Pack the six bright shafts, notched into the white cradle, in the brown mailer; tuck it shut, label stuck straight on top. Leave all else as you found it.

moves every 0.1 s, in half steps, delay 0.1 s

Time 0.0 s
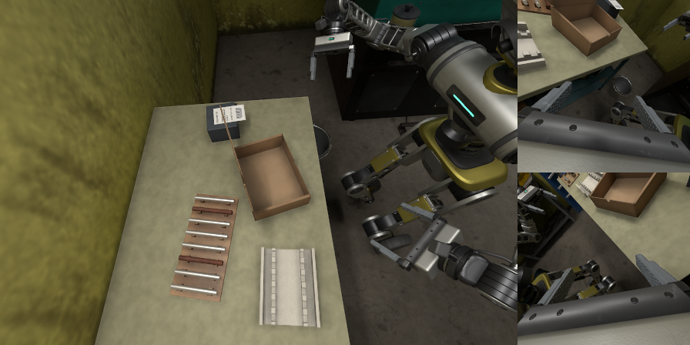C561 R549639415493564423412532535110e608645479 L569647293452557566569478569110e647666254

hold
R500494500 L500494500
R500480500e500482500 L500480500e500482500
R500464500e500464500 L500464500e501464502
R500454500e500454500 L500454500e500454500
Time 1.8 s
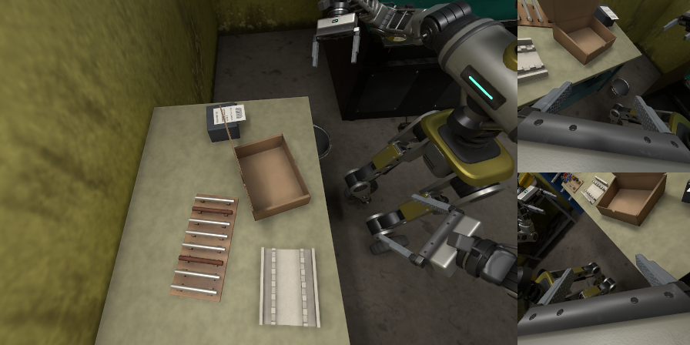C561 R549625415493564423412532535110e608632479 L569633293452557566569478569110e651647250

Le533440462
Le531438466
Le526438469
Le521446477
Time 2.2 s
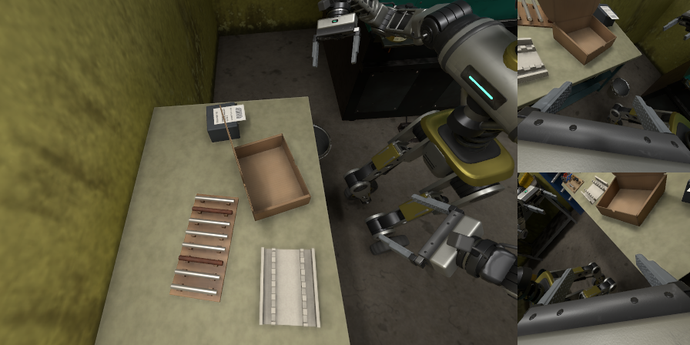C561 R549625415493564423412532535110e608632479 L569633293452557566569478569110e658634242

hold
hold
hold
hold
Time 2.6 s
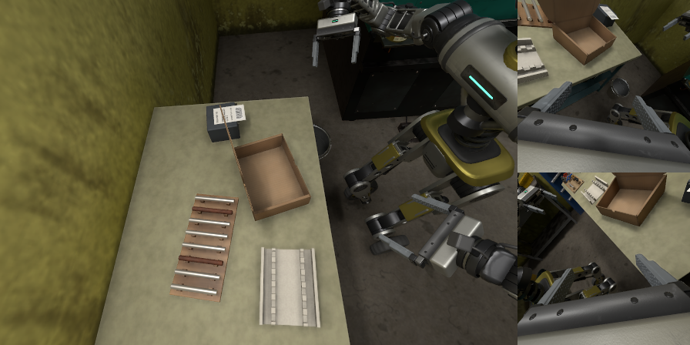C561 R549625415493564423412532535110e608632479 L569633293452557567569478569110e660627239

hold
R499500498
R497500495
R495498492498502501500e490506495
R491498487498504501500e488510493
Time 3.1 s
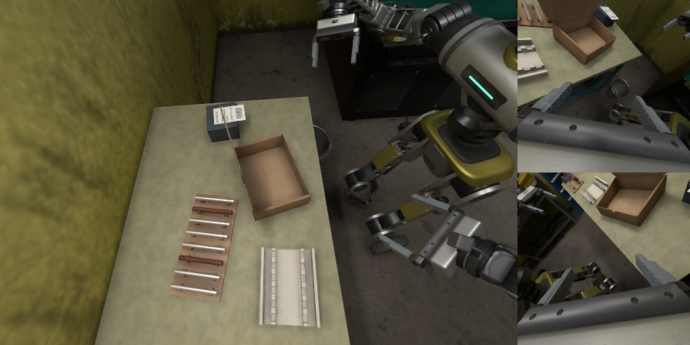C561 R549625415492564423412532535110e608631479 L569633293452557566569478569110e660627239

R489498483e484508494
R487496480498504501500e481508493
R484494475497504502500e480512491
R482494469497504502500e474510488
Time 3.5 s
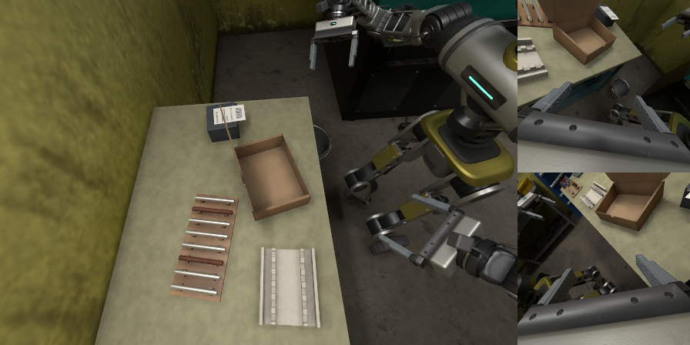C561 R546624411490563423413532538110e605633478 L569633293452557566569478569110e660628239

R480492465497506502500e471510488
R481488462497506502500e467508486
R480484458496504505500e463508483
R481482453496504505500e460506483
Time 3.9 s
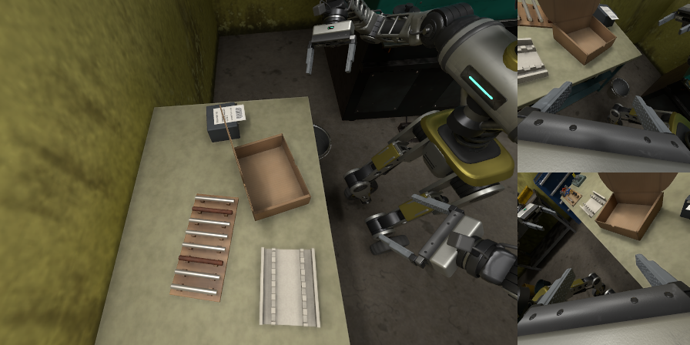C561 R542622403486561422414531540110e598635475 L569633293452557566569478569110e660628239

R479480449495506503500e457506480
R478478447494506502500e452502476
R480478446493506500500e451504472
R479480445492506495500e448506467
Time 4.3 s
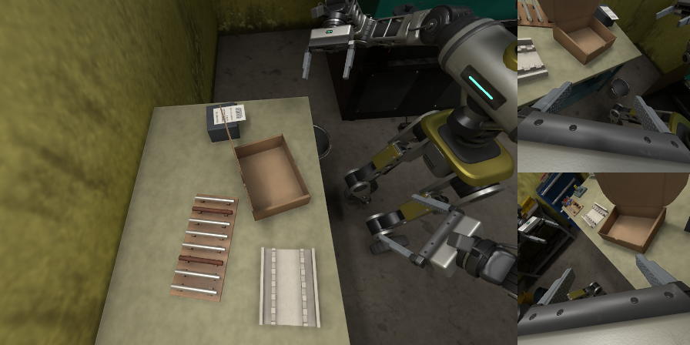C561 R537618391482557420415531542110e588636471 L569633293452557566569478569110e660628239

R477482441493504493500e444504460
R476482437494504490500e440498455
R480480432496504491500e438490454
R485478429499504491500
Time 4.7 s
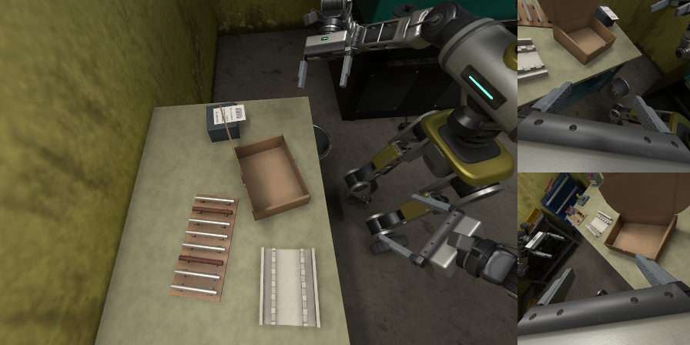C561 R533614378482555418419539543110e576636462 L569633293452557566569478569110e660627239

R489474427503504493500
R493474426504504495500e440464451
R496474427508504497500e444456453
R495476429509506499500e447450451
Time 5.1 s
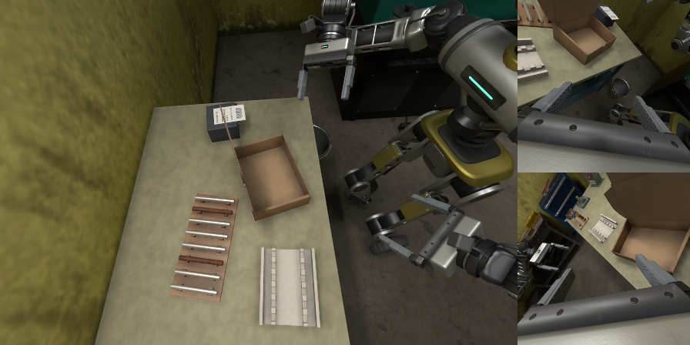C561 R531608361483558420422541547110e562631451 L569633293452557566569478569110e660627239

R494478431510508501500e450446449
R494480435512510504500e456442454
R496480441513512506500e462436451
R494480447514514507500e468434454
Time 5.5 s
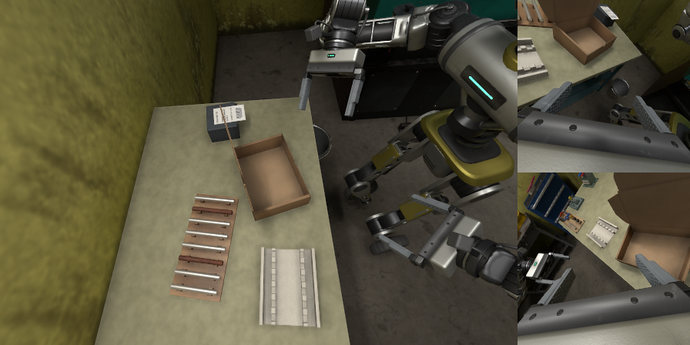C561 R529604346477565427425535555110e551619440 L569633293452557566569478569110e660628239

R493482452514514510500e475432461
R494482457513516513500e481434462
R492482462513516513500e486434464 Le498502501
R489482469511516514500e492434469
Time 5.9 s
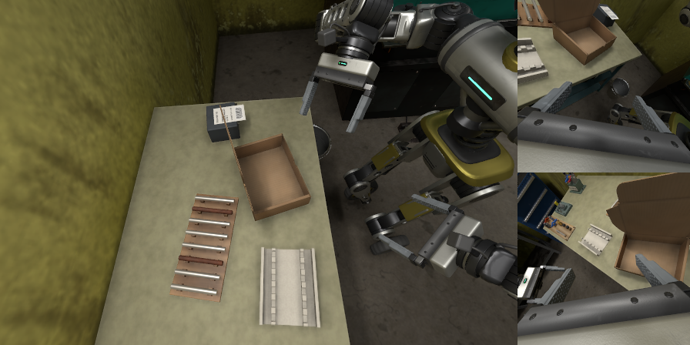C561 R528600336464570438429523567110e545604430 L569633293452557566569478569110e660628239

R488482474510516515500e496440472
R489482479507516515500e499450472
R489482483507514515500e502452477
R488484489507512515500e504456483
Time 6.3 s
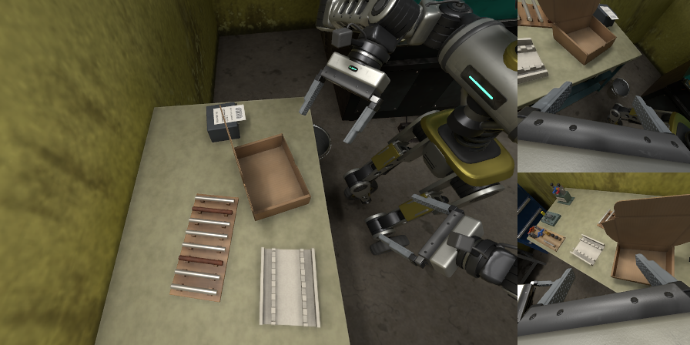C561 R525596330449569449437510577110e544590423 L569633293452557566569478569110e660628239

R490484492504510514500e505462485
R491488494502510511500e504472488
R494490494503508508500e505474490
R495492496502504506500e505482492
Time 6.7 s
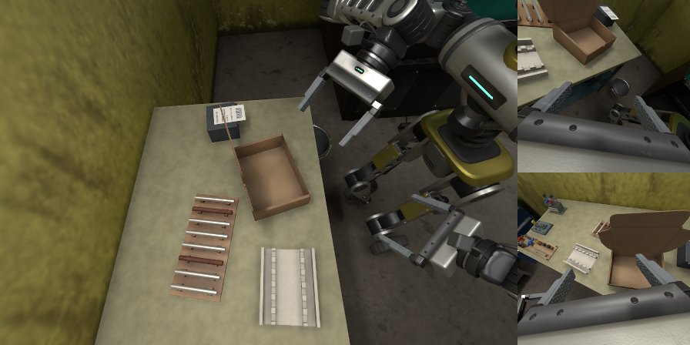C561 R523593328439565455442502582110e544582420 L569633293452557566569478569110e660628239

R496494498500502504500e502490496
hold
hold
hold
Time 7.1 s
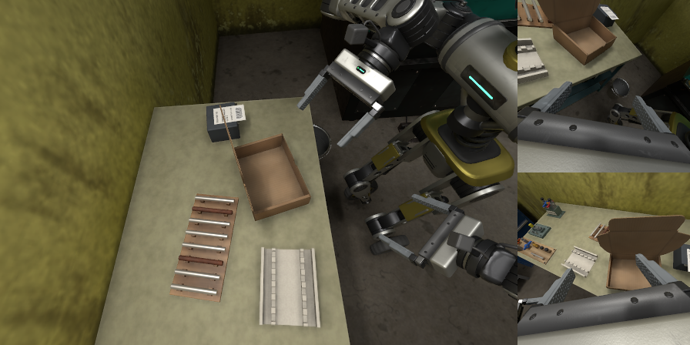C561 R523592328436564457444500583110e545579419 L569633293452557566569478569110e660628239

B501500497
B505500485
B511500468
R497502502 L497500502 B516499452
R498502504 B520499441
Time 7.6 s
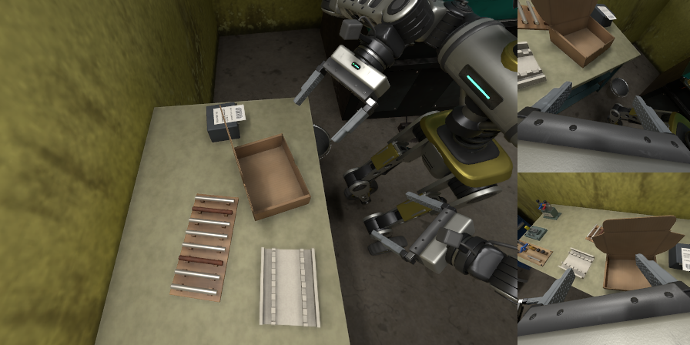C561 R519592333434564460448500585110e546579423 L564633296455557569572478566110e652628238

L499500503 B522499436
B522499436
B520499441
L500500500 B516499451
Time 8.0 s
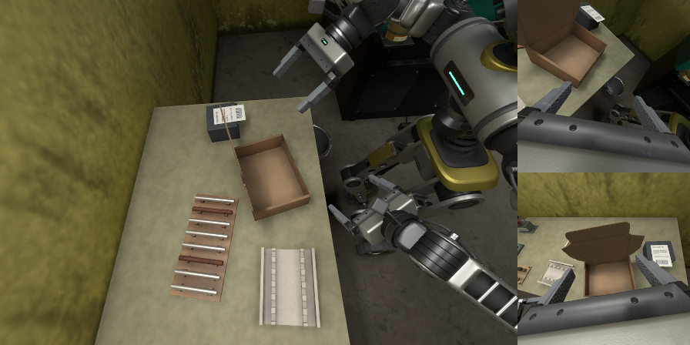C561 R507592356428564473464500593110e550579439 L543633311469557576583478551110e619628237

B511499466
B505500483
R501498497
L502500496
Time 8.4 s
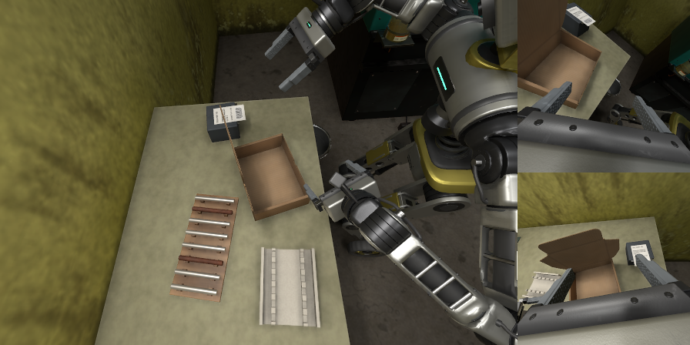C561 R501592370426564481475500597110e554580448 L533633322477557579588478541110e600628239

hold
hold
hold
hold
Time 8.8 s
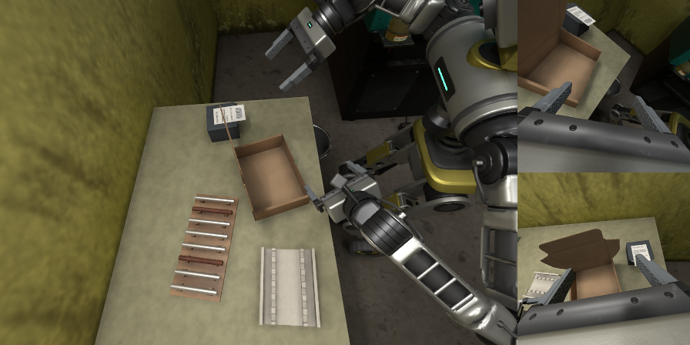C561 R502592369426564481475500597110e554579447 L534633321477557579588478542110e601628239

R496518500502500496494 L493506481494504502500
R492538503502500492484 L483512459488510503500
R489558502503498486500 L471518436482516502500
R486570504504498483488 L465524420478520502492
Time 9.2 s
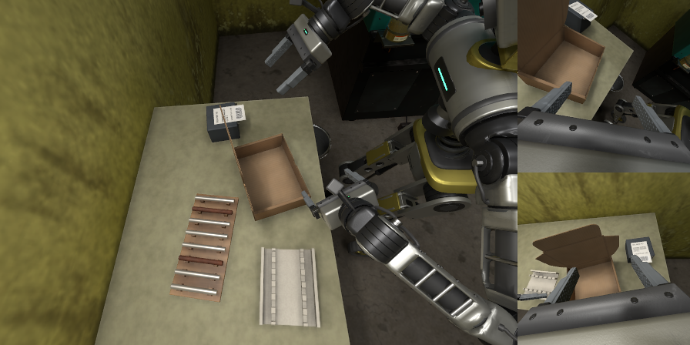C561 R500597370428567481475500597094e553581447 L531635315480562576591482538110e600627238

R483578504505498482500 L462526411473522503500
R483584504506498480488 L461526409472522504500
R484586505506498480500 L461526406472522504500
R484586505504498481489 L461526406472522504500
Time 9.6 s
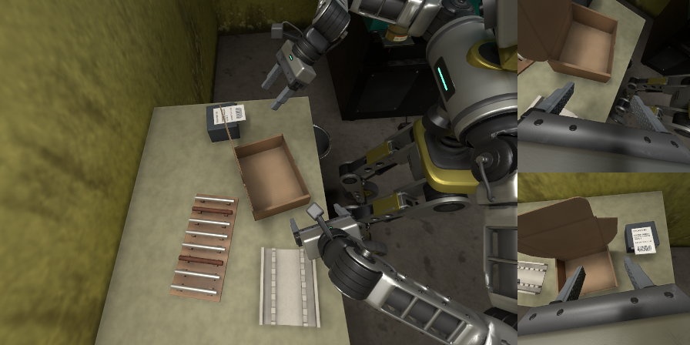C561 R497615371439578484473500596070e551588447 L523640295491575565596490525102e595617236

R483586504504498481500 L458526405473522506500
R483584504506498480486 L460526407473522506500
R483584504507496481500 L460526407472522504500
R485582502505498485500 L459528410472522504500
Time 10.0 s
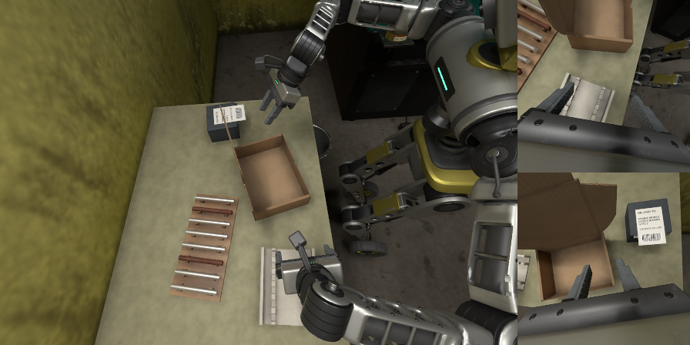C561 R493634371452587486472500596045e550596444 L514646274498587550599497510102e586617239

R485576502502500489500 L464542426474518505500
R486566500502498492500 L473554446481514503500
R490552499 L484554475489508502500
R493536500 L493544497
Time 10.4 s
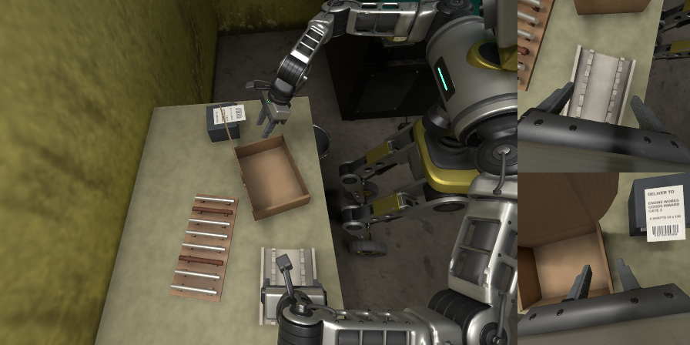C561 R490650372460591487470500595045e549604441 L507655260502593536600499497102e577619243

R497518499 L500526504
L499508503498500501500
hold
hold
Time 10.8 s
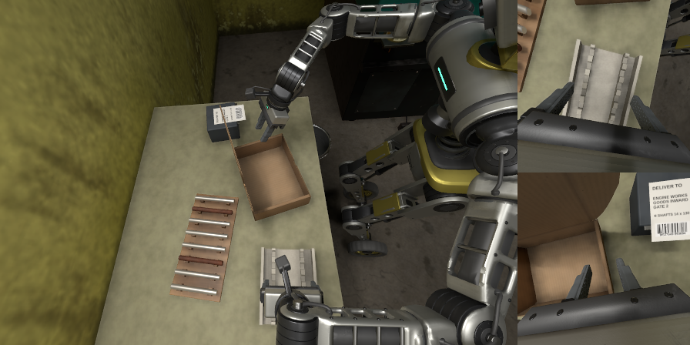C561 R489653372459591487470500595045e549606440 L507660260501594534600500497102e577621243

hold
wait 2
R493518497500500500497 L500518500
R487536494500500500496 L498538501
R488546493 L497552502
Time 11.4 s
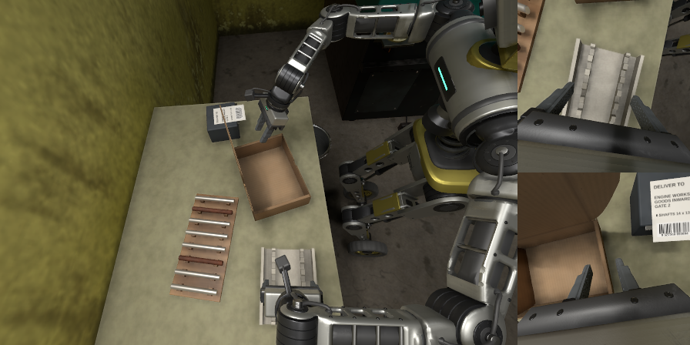C561 R489656371460591487470500595041e549607440 L507663260501594534600500497102e577621243

R492542498 L498554501
R494538499 L500546500
R496532498 L500536500
R499520498 L500520500
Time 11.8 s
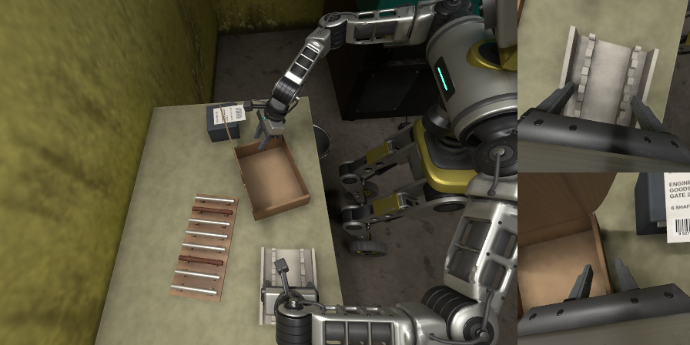C561 R487665370459591487470500595041e549611438 L506673260501594534600500497102e578625244

hold
hold
R500500500500500500497 L500498500500500500497
L500498500500500500496
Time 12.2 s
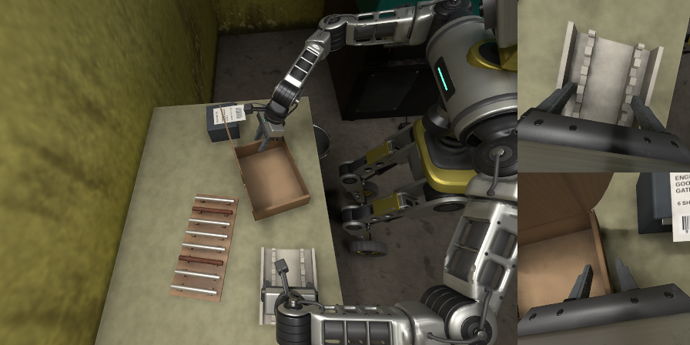C561 R487667370459591487470500595040e549613437 L506675260501594534600500497102e578626245

R500500500500500500497
L500500500500500500497
R500498500500500500497
L500500500500500500497
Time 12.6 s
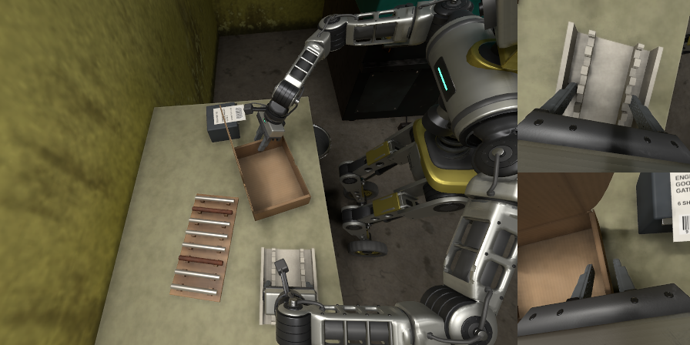C561 R487667370459591487470500595032e549613437 L506675260501594534600500497095e578625245

R500500500500500500497
L500500500500500500497
R500500500500500500497
L500500500500500500497
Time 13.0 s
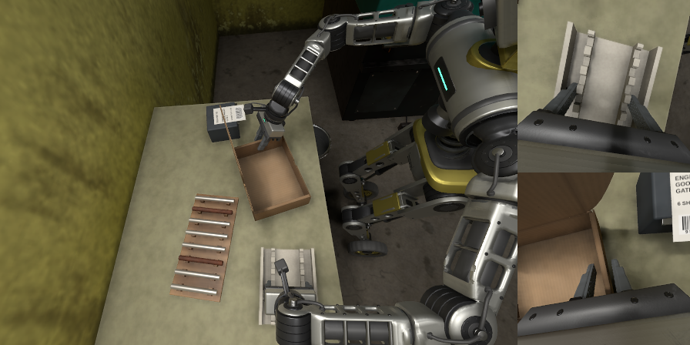C561 R487667370459591487470500595026e549613437 L506675260501594534600500497090e578625245

R500500500500500500497
hold
R500500500500500500497 L500500500500500500496
L500500500500500500508
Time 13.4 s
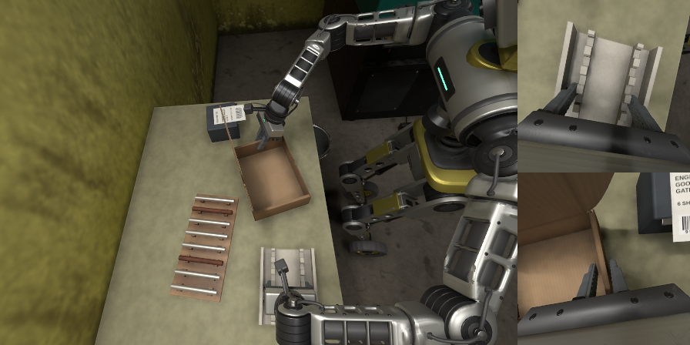C561 R487666370459591487470500595020e549613437 L506675260501594534600500497089e578625245

R500500500500500500497
hold
R500500500500500500497
hold
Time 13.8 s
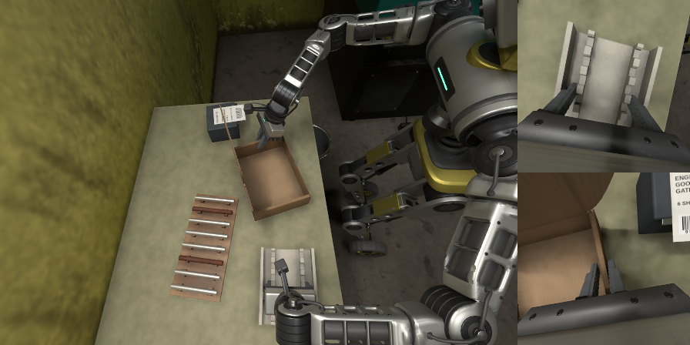C561 R487666370459591487470500595014e549613437 L506675260501594534600500497089e578625245

R500500500500500500497
hold
R500500500500500500497
hold
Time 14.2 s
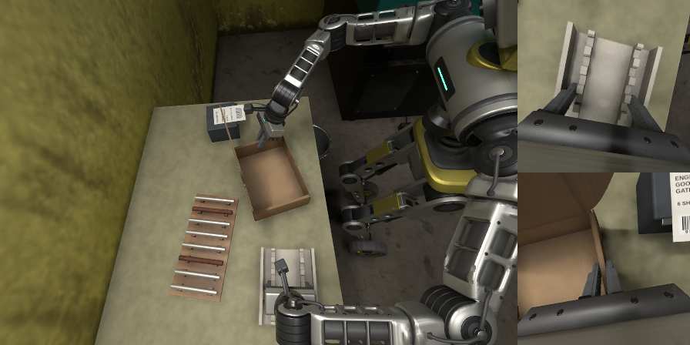C561 R487667370459591487470500595009e549613437 L506675260501594534600500497089e578625245

hold
hold
L500478500
R500500500500500500496 L500454500
L500436500
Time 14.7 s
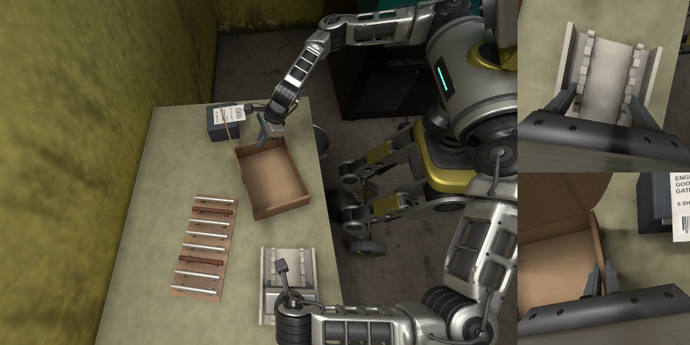C561 R487667370459591487470500595009e549613437 L506671260501594534600500497089e578625244

R502500503 L500428504
R511500517500504500508 L502428518e488488500
R522500531500508500500 L504436536e492484498
R533500548500514500500e516492547 L507462567e496488498
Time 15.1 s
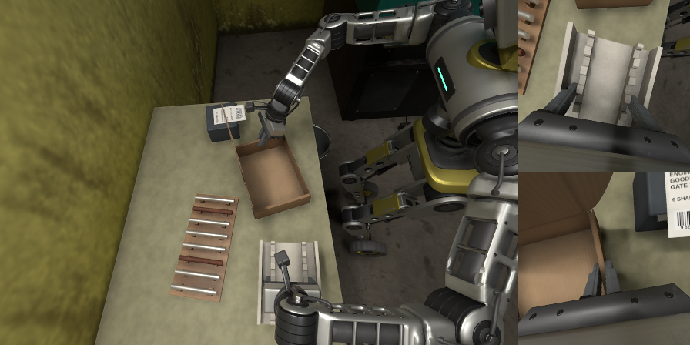C561 R488666373459591488472500596009e549613439 L507656263501594534600500497089e577621243

R542500561500518500508 L511488591e495502503
R545500566500518500500 L512500604502502499500
R547500565500518500500 L511500607
R547500562500518500500 L510500605
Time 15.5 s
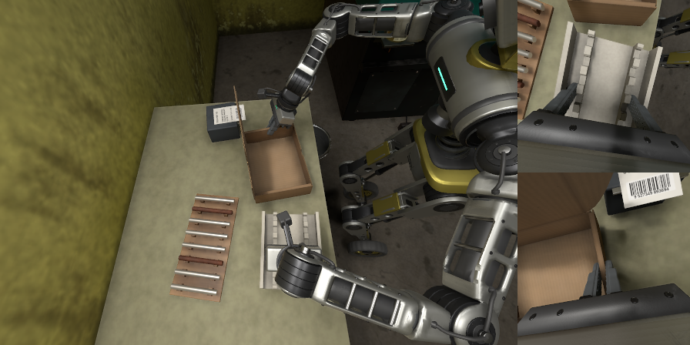C561 R497666386458590493485500599009e554612451 L509653283502594534600499496089e575621244

R547500562500518500500 L512498604
R547500562500520500500 L512498604
R543500560500518500500 L512500604500502500500
R535500547501514497500 L512500604
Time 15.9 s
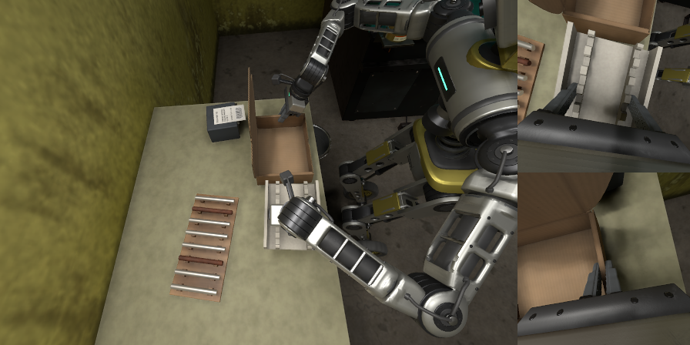C561 R508666400457590500500500600009e562612463 L511653306502594534600499496089e569626250

R523500533502510499500 L512498604
R512500516500506500500 L511498602
R506502506500502500526 L512498604e457506551
R500500500 L512500604e458502553
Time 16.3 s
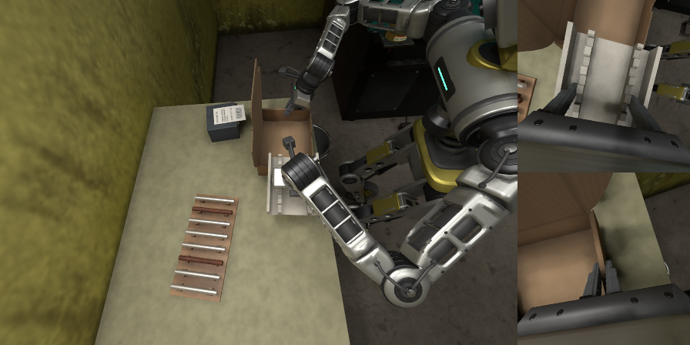C561 R512666406458591503506500600009e567612469 L514653329502594534600499495089e559630261

R500498500 L511500602
R502480499 L511500600
R506458501500498500505 L510498593501502502500
R509436504498496501500 L508498571
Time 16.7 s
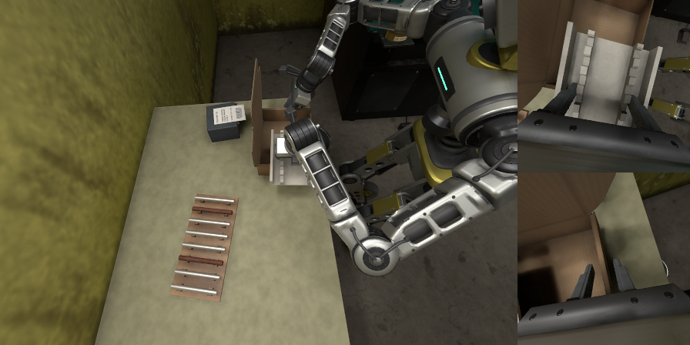C561 R513663406458591503506500600040e567611469 L516653351502594534600499495089e550631275

R510424508496490505500e517460523 L502500548
R508436516496480509500 L486500530502500499500
R503456524495474515506 L472500520
R503472527494470516500 L471502528
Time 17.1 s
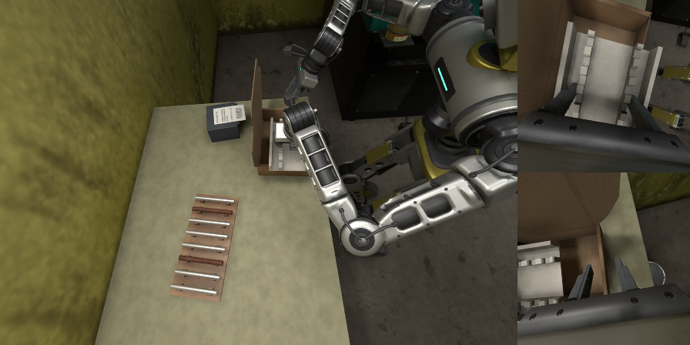C561 R515649409453588496495502600046e571604474 L515653361503594534600499494089e546631284

R503478527493470514500 L476504541
R503482527493470514500 L485508547
R503482527494470516506 L491508546
R503482527494470516500 L493506540
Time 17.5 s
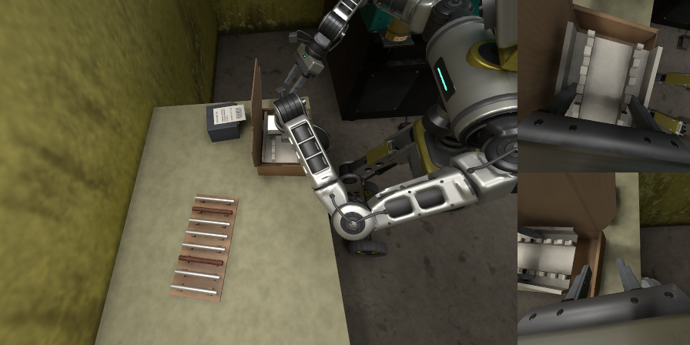C561 R515644415446581479472506596052e585603484 L510654370503594534600499494089e543630292

R503482527494468513500 L494504532
R503480527495468515500 L497502518
R505478526494470516508
R506480527494470516500
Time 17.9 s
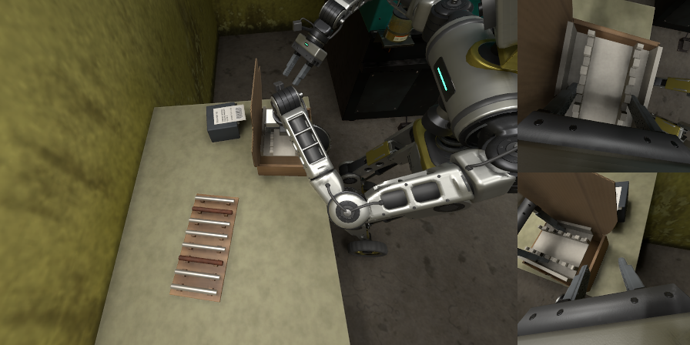C561 R516640420444574463449505586060e599602489 L509655376502594534600500494089e541629298

R506482527494470516500
R505482526495470515500
R505482523494472513500
R504486517495478510500
